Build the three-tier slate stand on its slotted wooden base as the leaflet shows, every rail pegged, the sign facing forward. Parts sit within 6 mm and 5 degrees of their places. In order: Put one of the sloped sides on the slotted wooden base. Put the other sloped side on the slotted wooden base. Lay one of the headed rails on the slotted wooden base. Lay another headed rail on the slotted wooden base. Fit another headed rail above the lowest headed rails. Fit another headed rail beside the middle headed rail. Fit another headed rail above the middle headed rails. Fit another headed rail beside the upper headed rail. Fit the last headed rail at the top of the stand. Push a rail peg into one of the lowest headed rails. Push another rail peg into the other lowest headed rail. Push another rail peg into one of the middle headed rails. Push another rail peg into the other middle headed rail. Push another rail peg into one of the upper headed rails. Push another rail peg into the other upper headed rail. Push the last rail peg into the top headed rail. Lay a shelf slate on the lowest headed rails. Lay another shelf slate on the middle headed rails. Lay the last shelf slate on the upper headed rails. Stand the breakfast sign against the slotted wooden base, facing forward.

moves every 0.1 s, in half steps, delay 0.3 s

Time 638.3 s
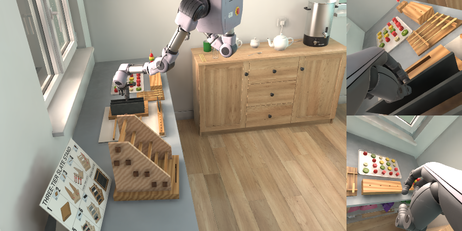C530 R508678819495600505416493553010t515529608i522563610m505544574r489540566l473538559e580678761 L411746735500600500508500400000t514459624i521445625m505445625r489460564l473462557e480667684

L497402520m500520488r500500497l500500498
L497400518
L499398502r500499497l500499498
L500404483
L500424478
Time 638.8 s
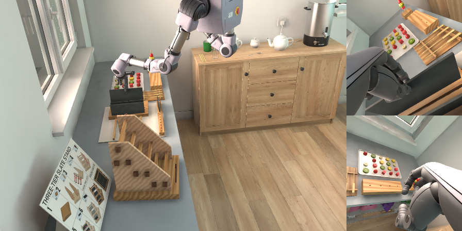C530 R508678819495600505415493553010t515529608i522563610m505544574r489540566l473538559e580678761 L411729737499600500508500400000t514459624i521445626m505445625r489460560l473462555e483669682

L499444487r500499499l500499498
L500470496
hold
hold
hold
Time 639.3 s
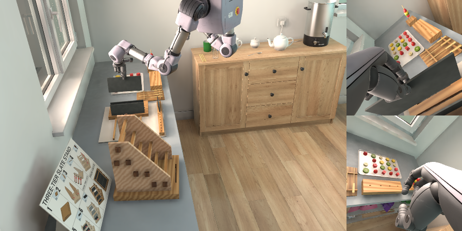C530 R508678819495600505415493553010t515529608i522563610m505544574r489540566l473538559e580678761 L411706735499600500508500400000t514459624i521445626m505445625r488458556l473461552e483670680

hold
hold
B498500499
Lt509460476r500499499l500499499 B493502497
B486504494
B478506491
